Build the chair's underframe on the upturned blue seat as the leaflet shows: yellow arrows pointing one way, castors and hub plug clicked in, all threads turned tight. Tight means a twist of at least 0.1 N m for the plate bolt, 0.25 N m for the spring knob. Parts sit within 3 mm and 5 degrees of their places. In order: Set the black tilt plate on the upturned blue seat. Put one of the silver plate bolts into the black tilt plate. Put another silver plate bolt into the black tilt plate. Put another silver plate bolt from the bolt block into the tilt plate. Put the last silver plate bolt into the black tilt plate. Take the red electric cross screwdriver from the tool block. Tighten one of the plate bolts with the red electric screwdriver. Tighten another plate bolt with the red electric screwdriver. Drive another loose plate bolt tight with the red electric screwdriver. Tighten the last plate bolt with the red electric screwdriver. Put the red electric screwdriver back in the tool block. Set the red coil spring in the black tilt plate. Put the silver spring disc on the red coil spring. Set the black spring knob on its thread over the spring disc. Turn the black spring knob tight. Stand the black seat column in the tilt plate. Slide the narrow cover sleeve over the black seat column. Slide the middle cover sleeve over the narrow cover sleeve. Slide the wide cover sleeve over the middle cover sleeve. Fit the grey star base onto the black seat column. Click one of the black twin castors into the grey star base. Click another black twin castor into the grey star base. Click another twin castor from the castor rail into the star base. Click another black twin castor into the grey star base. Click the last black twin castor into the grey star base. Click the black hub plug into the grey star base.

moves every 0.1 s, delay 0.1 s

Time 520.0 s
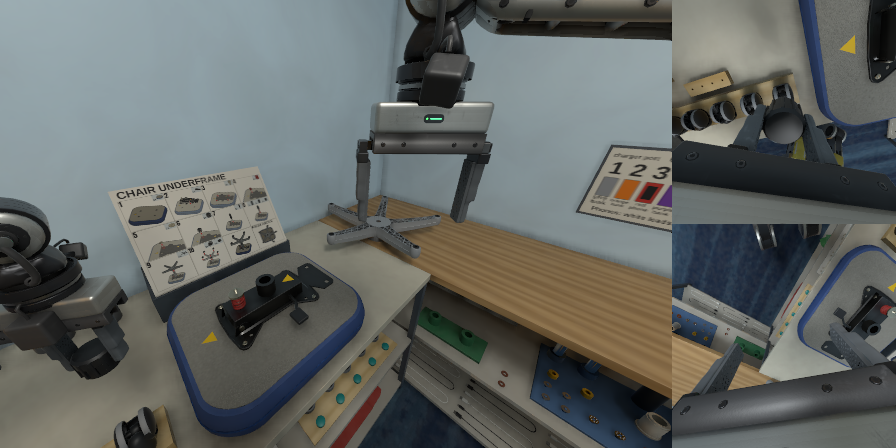C527 R521530311500600500400500503110e582488273 L411582299500600500597500525045e369536239 E502527

L538488548500511500500
L537487548501511500500
L536487548501510500500e531496552
L532488544500509500500e532494545
L527488538500508500500e530493534
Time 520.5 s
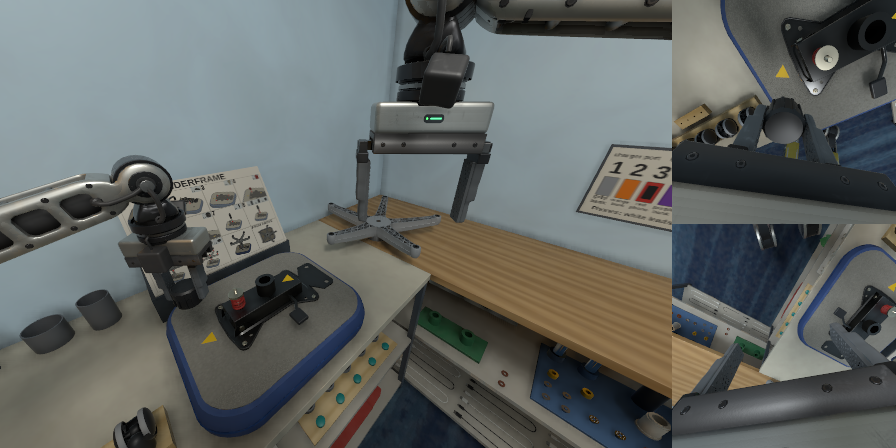C527 R521530311500600500400500503110e582488273 L431575325500600499600500505045e382537271 E502527

L521490530501507500500
L514492522501505500500
L508495514501504500500
L504497508
hold
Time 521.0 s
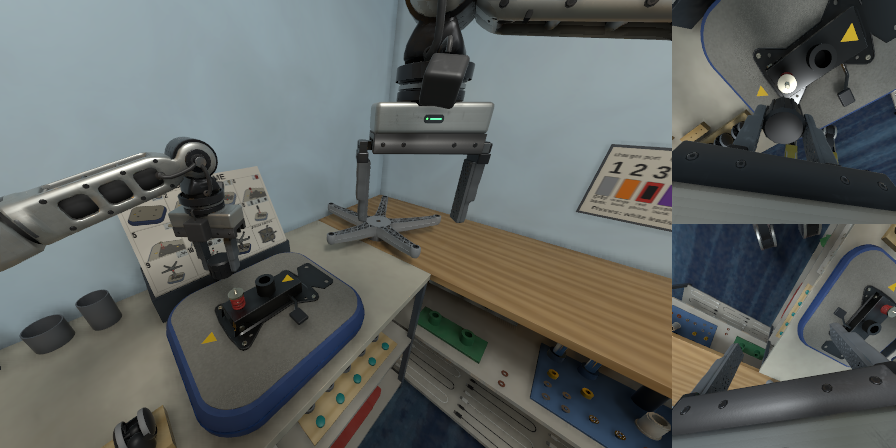C527 R521530311500600500400500503110e582488273 L440571338500600500600500494045e395534284 E502527

hold
hold
hold
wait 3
L500509502
L500518505
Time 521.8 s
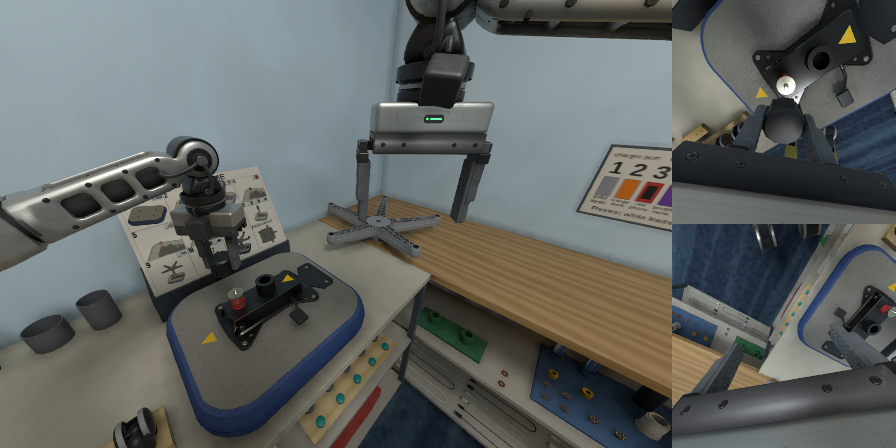C527 R521530311500600500400500503110e582488273 L440571338500600500600500494045e395534284 E502527

L500522507
L500521507500500499500
L501521506
L501520505
L500512503
